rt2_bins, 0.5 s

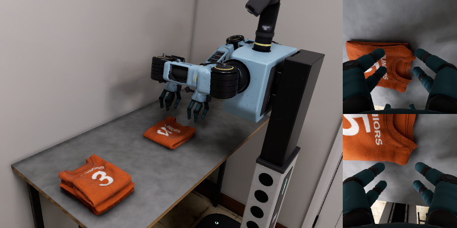R 308 -31 105, 0 15 -99, 0 -99 -15, 49, tips 19 -33 131, 19 33 131, -19 33 131, -19 -33 131. L 474 -30 104, 1 15 -99, 0 -99 -15, 49, tips 19 33 131, 19 -33 131, -19 -33 131, -19 33 131. Base. Camera -323 1072 747, 51 -73 -45, -79 -61 8

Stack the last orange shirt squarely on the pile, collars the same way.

0 127 129 129 126 128 119 143 128 128 128 128 127 128 128 128 128 128 129 128 129 128 128 127 129 137 143 128 128 128 128 129 128 128 128 128 128 128 128 128 128 128
